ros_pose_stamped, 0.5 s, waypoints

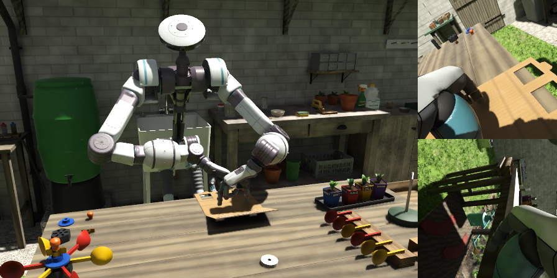R 524 108 796, 71 -3 -71, 6 100 2, 38, tips 22 18 153, 21 98 155, 8 54 93. L 704 89 855, -9 -1 -100, 1 100 -1, 67, tips 21 2 153, 21 -118 155, 9 -54 93. Base. Camera 1944 -346 1502, -93 25 -28, 26 97 -1
right_pose: {position: {x: 0.5235, y: 0.1082, z: 0.7962}, orientation: {x: 0.030, y: 0.923, z: -0.001, w: 0.384}}
right_gripper: {position: 0.0377}
right_thumb: {thumb_x: 0.0216, thumb_y: 0.0181, thumb_z: 0.1528}
right_index: {index_x: 0.0215, index_y: 0.0980, index_z: 0.1545}
right_middle: {middle_x: 0.0083, middle_y: 0.0545, middle_z: 0.0929}
left_pose: {position: {x: 0.7043, y: 0.0894, z: 0.8545}, orientation: {x: -0.005, y: -0.999, z: 0.006, w: 0.047}}
left_gripper: {position: 0.0673}
left_thumb: {thumb_x: 0.0210, thumb_y: 0.0017, thumb_z: 0.1533}
left_index: {index_x: 0.0210, index_y: -0.1176, index_z: 0.1548}
left_middle: {middle_x: 0.0089, middle_y: -0.0543, middle_z: 0.0933}
base: {forward: 0.0000, left: 0.0000, turn_left: 0.000}

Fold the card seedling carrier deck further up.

right_pose: {position: {x: 0.5332, y: 0.0824, z: 0.7977}, orientation: {x: -0.004, y: 0.923, z: 0.013, w: 0.384}}
right_gripper: {position: 0.0379}
right_index: {index_x: 0.0214, index_y: 0.0977, index_z: 0.1545}
right_middle: {middle_x: 0.0090, middle_y: 0.0545, middle_z: 0.0928}
left_pose: {position: {x: 0.7058, y: 0.0835, z: 0.8354}, orientation: {x: 0.008, y: -0.999, z: 0.007, w: 0.047}}
left_thumb: {thumb_x: 0.0209, thumb_y: 0.0017, thumb_z: 0.1532}
left_index: {index_x: 0.0211, index_y: -0.1181, index_z: 0.1541}
left_middle: {middle_x: 0.0089, middle_y: -0.0543, middle_z: 0.0934}
base: {forward: 0.0001, left: 0.0000, turn_left: 0.000}
